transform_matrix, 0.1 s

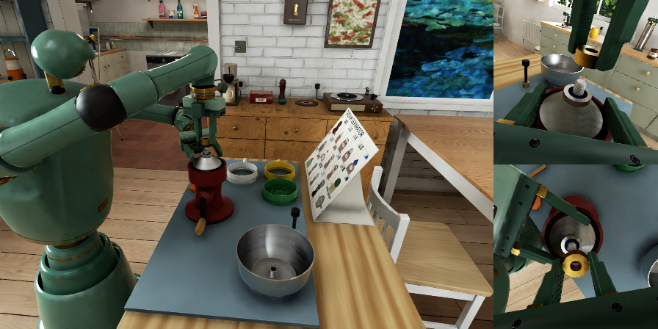R 532 2 272, 0 -1 -100, 96 -27 0, 33. L 525 17 210, 50 -85 -18, -86 -51 0, 78. Base. Camera 720 -783 593, -8 89 -45, 100 9 1
right matrix: 0.267 0.964 0.000 0.532 0.964 -0.267 -0.010 0.002 -0.009 0.002 -1.000 0.272; gripper: 0.033
left matrix: 0.089 -0.862 0.498 0.525 -0.152 -0.506 -0.849 0.017 0.984 0.000 -0.177 0.210; gripper: 0.078
base: 0.000 0.000 0.000

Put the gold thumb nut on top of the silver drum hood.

right matrix: 0.200 0.980 -0.001 0.528 0.980 -0.200 -0.002 0.012 -0.003 0.000 -1.000 0.264; gripper: 0.023
left matrix: 0.090 -0.862 0.498 0.526 -0.153 -0.506 -0.849 0.016 0.984 0.000 -0.177 0.210
